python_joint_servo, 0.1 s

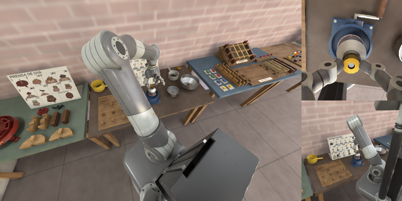R joints -15 33 -66 110 15 69 22, 449 -299 189, 0 -2 -100, -28 -96 2, 24, tips 0 -26 176, 30 105 172, 0 22 178, -30 96 176. Torso joints 700. Base. Camera -4 108 792, 45 -39 -80, -65 -76 0
arm.servo_j([-0.261, 0.569, -1.147, 1.928, 0.262, 1.208, 0.377])
arm.gripper.move(0.024)
arm.move_thumb(0.000, -0.026, 0.176)
arm.move_index(0.030, 0.105, 0.172)
arm.move_middle(0.000, 0.022, 0.178)
arm.move_ring(-0.030, 0.096, 0.176)
torso.move(0.700)
base.move(0.000, 0.000, 0.000)

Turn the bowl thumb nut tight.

arm.servo_j([-0.317, 0.687, -1.278, 1.915, 0.351, 1.321, 0.733])
arm.gripper.move(0.010)
arm.move_thumb(0.000, -0.014, 0.172)
arm.move_index(0.030, 0.108, 0.170)
arm.move_middle(0.000, 0.006, 0.172)
arm.move_ring(-0.030, 0.095, 0.176)
